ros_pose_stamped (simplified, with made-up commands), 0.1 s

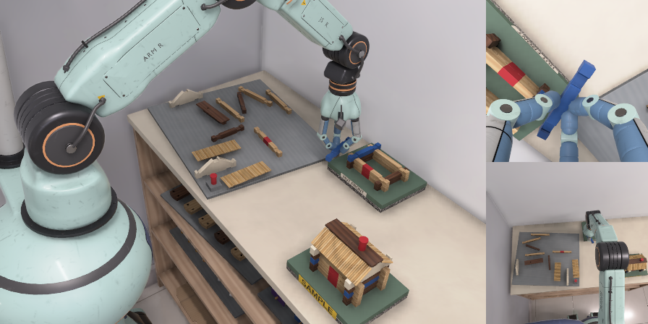R 589 -48 96, 1 -6 -100, -28 96 -6, 7, tips 0 -16 147, 6 7 144, -7 7 144. Base. Camera -150 -731 828, 44 65 -63, 83 -56 0
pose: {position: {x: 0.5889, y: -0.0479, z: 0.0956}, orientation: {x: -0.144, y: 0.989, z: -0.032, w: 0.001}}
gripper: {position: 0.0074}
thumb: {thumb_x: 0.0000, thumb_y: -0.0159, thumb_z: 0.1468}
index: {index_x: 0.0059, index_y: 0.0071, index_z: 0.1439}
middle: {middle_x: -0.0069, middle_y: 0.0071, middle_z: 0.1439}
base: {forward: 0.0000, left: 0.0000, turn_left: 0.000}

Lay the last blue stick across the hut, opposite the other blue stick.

pose: {position: {x: 0.6197, y: -0.0935, z: 0.0956}, orientation: {x: -0.067, y: 0.997, z: -0.035, w: 0.001}}
gripper: {position: 0.0000}
thumb: {thumb_x: 0.0000, thumb_y: -0.0040, thumb_z: 0.1409}
index: {index_x: -0.0009, index_y: -0.0001, index_z: 0.1390}
middle: {middle_x: -0.0001, middle_y: 0.0000, middle_z: 0.1391}
